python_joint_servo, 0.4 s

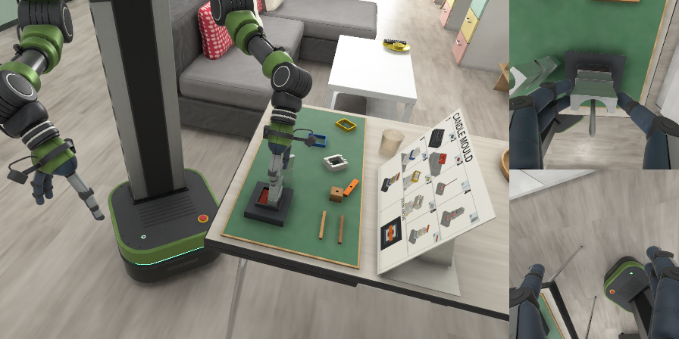R joints 14 10 83 37 -66 115, 600 -289 950, 13 -1 -99, -75 -66 -9, 126, tips 0 -75 146, 12 74 147, -12 74 147. L joints 2 17 67 31 -57 124, 621 194 900, 1 2 -100, 74 -68 -1, 55, tips 0 36 145, 12 -36 147, -12 -36 146. Torso joints 800. Base. Camera 1228 -200 1518, -67 36 -65, 43 90 6
right.servo_j([0.252, 0.183, 1.457, 0.644, -1.150, 2.014])
right.gripper.move(0.126)
right.move_thumb(0.000, -0.075, 0.146)
right.move_index(0.012, 0.074, 0.147)
right.move_middle(-0.012, 0.074, 0.147)
left.servo_j([0.034, 0.302, 1.172, 0.545, -1.001, 2.168])
left.gripper.move(0.055)
left.move_thumb(0.000, 0.036, 0.145)
left.move_index(0.012, -0.036, 0.147)
left.move_middle(-0.012, -0.036, 0.146)
torso.move(0.800)
base.move(0.000, 0.000, 0.000)

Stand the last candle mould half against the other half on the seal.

left.servo_j([0.035, 0.298, 1.194, 0.539, -1.018, 2.179])
left.gripper.move(0.062)
left.move_thumb(0.000, 0.040, 0.145)
left.move_index(0.012, -0.040, 0.147)
left.move_middle(-0.012, -0.040, 0.146)
